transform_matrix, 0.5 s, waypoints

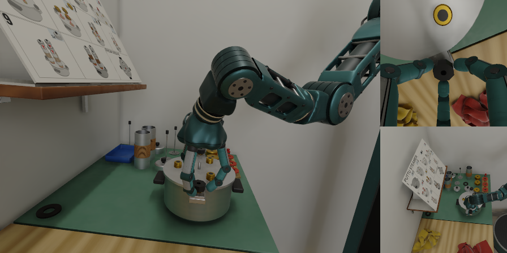R 558 188 127, 0 0 -100, -56 83 0, 34, tips 0 -26 151, 22 13 152, -22 12 151. Base. Camera 576 568 341, 2 -97 -22, -100 -4 7
matrix: -0.832 -0.555 -0.004 0.558 -0.555 0.832 0.002 0.188 0.002 0.004 -1.000 0.127; gripper: 0.034; thumb: 0.000 -0.026 0.151; index: 0.022 0.013 0.152; middle: -0.022 0.012 0.151
base: 0.000 0.000 0.000

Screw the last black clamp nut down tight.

matrix: 0.100 -0.995 0.001 0.558 -0.995 -0.100 -0.005 0.185 0.005 -0.001 -1.000 0.127; gripper: 0.030; thumb: 0.000 -0.024 0.153; index: 0.020 0.012 0.153; middle: -0.019 0.011 0.153
